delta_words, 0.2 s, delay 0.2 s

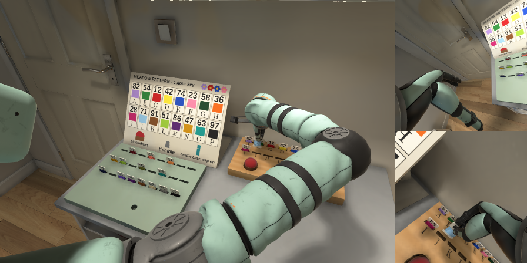R 186 537 679, 0 100 1, 41 -1 91, 0, tips 12 34 104, 19 42 105, 4 43 105. L -454 295 442, -1 100 0, 36 0 -93, 81, tips 13 10 103, 18 -89 104, 3 -90 105. Base. Camera 639, -3 59 81, 100 5 0

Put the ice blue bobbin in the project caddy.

R down 23 near 2 tipaway 8 cw 1 tipright 3 open 1t502516493i498491496m500493496 L right 0
